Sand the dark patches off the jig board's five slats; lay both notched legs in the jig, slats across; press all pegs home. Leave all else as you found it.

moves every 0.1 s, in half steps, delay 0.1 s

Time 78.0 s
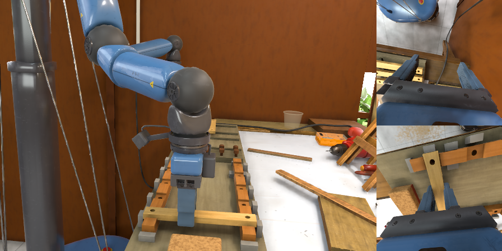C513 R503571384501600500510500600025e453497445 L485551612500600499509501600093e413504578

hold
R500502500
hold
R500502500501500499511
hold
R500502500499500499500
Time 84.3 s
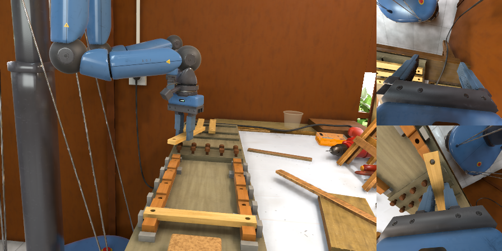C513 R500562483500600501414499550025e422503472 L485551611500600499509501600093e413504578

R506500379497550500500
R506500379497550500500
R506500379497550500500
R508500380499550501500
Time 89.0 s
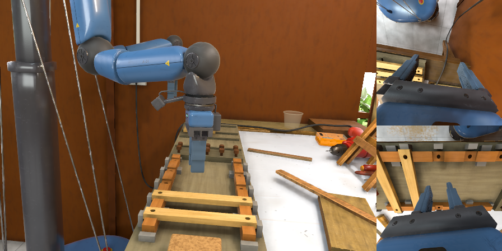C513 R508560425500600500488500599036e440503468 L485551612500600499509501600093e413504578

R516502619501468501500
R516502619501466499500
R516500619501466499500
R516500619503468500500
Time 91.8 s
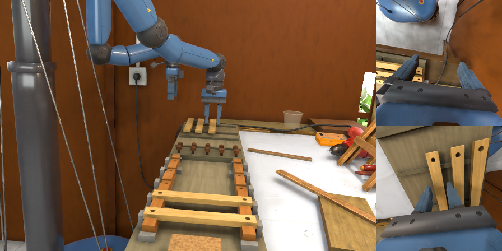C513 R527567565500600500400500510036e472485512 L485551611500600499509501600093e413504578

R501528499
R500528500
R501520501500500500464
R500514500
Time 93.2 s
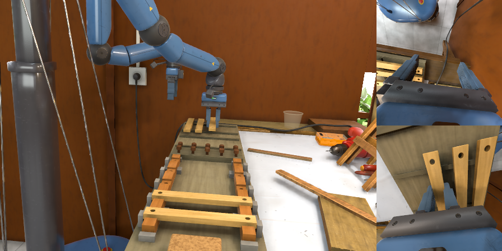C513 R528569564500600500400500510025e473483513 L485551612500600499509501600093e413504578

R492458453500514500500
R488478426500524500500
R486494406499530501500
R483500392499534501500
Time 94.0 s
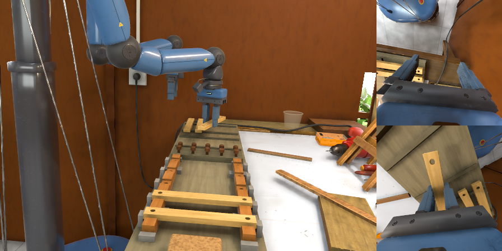C513 R522562527500600501412500548025e455500488 L485551611500600499509501600093e413504578

R482500388500536500500
R482500388499536499500
R484500386497534500500
R484500386499534501500
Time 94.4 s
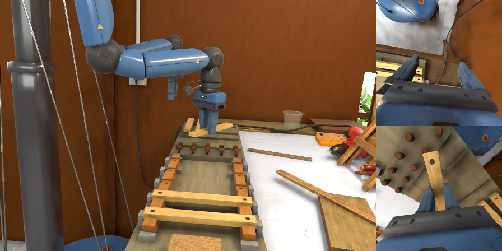C513 R518562502501600501429500570025e443503478 L485551612500600499509501600093e413504578

R484500386499536501500
R484502386497536500500
R484502386499536499500
R485500388500536500500
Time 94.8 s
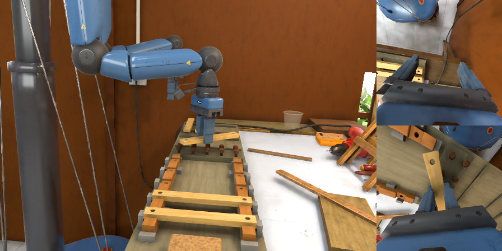C513 R515562477500600500451500587025e435504474 L485551611500600499509501600093e413504578

R484500386499536501500
R484500386497534500500
R484500386497534500500
R485500385499536501500
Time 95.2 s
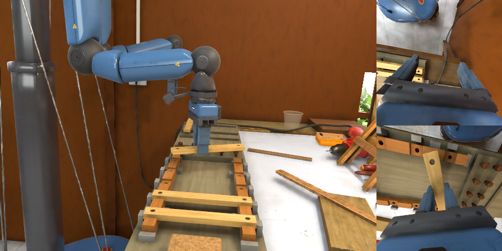C513 R511562452500600501476499597025e433504473 L485551611500600499509501600093e413504578

R486500386499536501500
R487500399497534500500
R490502416497532500500
R492514439500520500500
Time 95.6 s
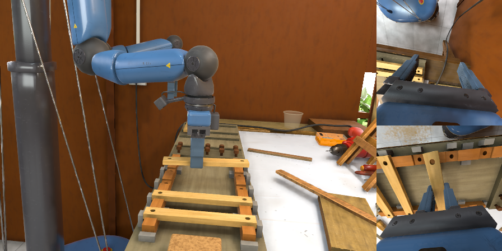C513 R508562429500600500503500600025e438504470 L485551611500600499509501600093e413504578

R496524457500508500500
R498524477
R499516493
R500508500
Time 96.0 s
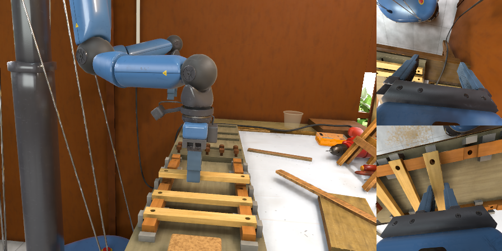C513 R507567421500600500509500600025e441503467 L485551611500600499509501600093e413504578

hold
hold
R500500500
hold
R503504500500500497500
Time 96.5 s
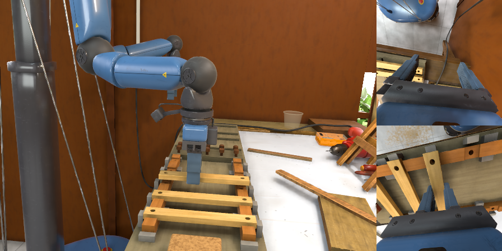C513 R507568421500600500509500600025e441503467 L485551611500600499509501600093e413504578

R503506500499500493500
R501508499499500493500
R500506500
R497504500
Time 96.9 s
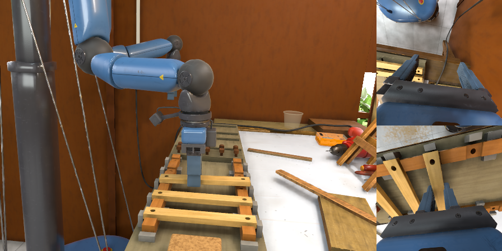C513 R507569421504600500509500600025e440503467 L485551611500600499509501600093e413504578

R494504500
R496506501500500503500
R499506501500500506500
R500506500500500506500
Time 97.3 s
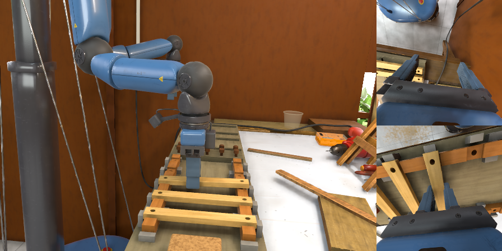C513 R507570421503600500509500600025e440503467 L485551612500600499509501600093e413504578

R500506500501500504500
hold
R500502500
hold
hold
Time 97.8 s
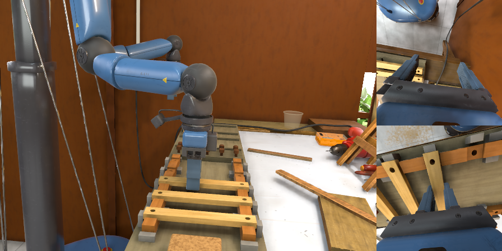C513 R507571421500600500509500600025e441503466 L485551612500600499509501600093e413504578

R500502500500500500510
hold
hold
hold
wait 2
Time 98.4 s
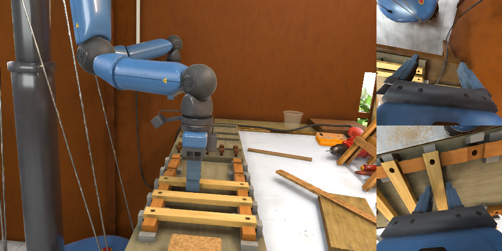C513 R507571421500600500509500600035e441503466 L485551611500600499509501600093e413504578

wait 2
R501472501
R501446507
R501448527500492500500
R501464551500482500500
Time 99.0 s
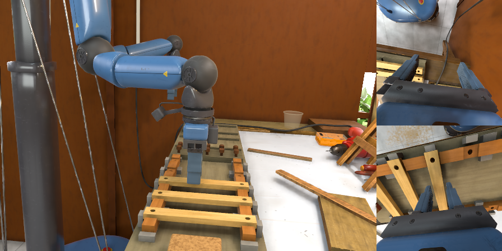C513 R507565422500600500509500600035e441503467 L485551611500600499509501600093e413504578

R505480581500474500500
R507494606500468500500
R508500619500464500500
R506502623503462500500
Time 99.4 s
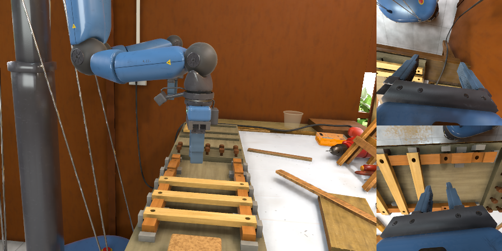C513 R508560439500600499491501600035e435504472 L485551611500600499509501600093e413504578

R508502625503460500500
R508500625501460499500
R509500626501460499500
R509500626501460501500
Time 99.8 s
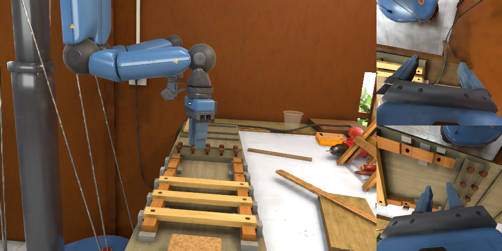C513 R509560466500600499462501592035e429504474 L485551612500600499509501600093e413504578

R509500626501460501500
R509500626503462500500
R507502628503462500500
R507500628501460499500
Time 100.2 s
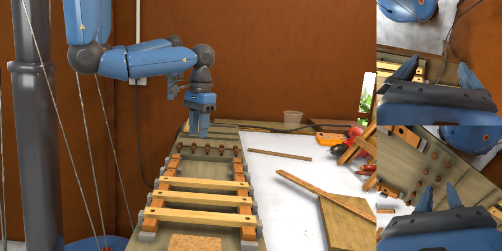C513 R511560494500600499436500577035e434504474 L485551611500600499509501600093e413504578

R509500626501460499500
R510500628501460501500
R510500628501460501500
R510498628503460500500
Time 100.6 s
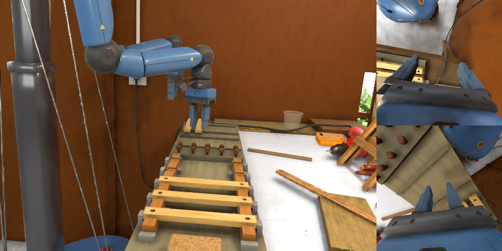C513 R512561522500600499416501554035e444503481 L485551611500600499509501600093e413504578

R509498626503462500500
R509498626503462500500
R507500612500462500500
R506502594500466500500
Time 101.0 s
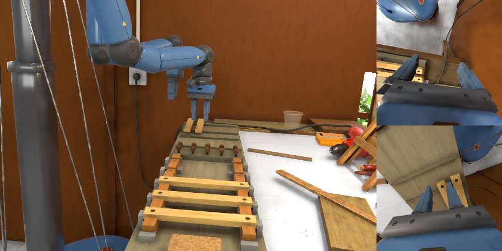C513 R514561550500600500404500527035e455498496 L485551612500600499509501600093e413504578

R505516567503478500500
R504528540
R502528517501498499500
R501520504
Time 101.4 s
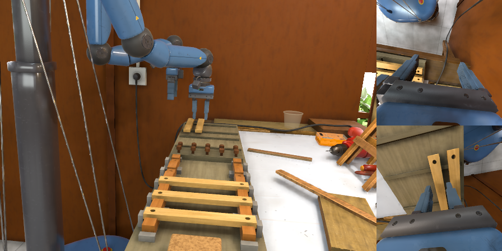C513 R515564565500600500400500510035e462492507 L485551612500600499509501600093e413504578

hold
R500502500
hold
hold
R501514499
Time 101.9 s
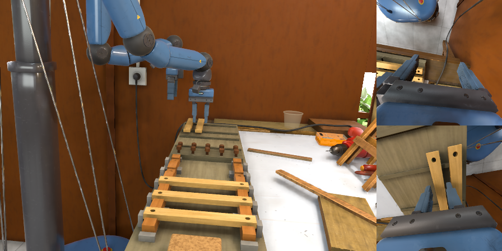C513 R515567566501600500400500509035e462491508 L485551611500600499509501600093e413504578

R501526499
R500528500
R500522500500500500465
R500514500
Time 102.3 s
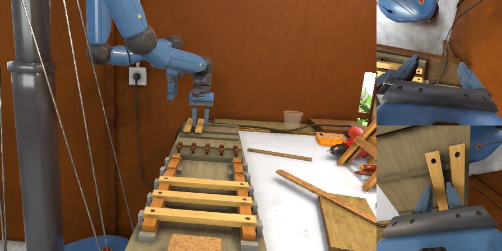C513 R515572566500600500400500509035e464490509 L485551611500600499509501600093e413504578

hold
R500500500
R500500500
hold
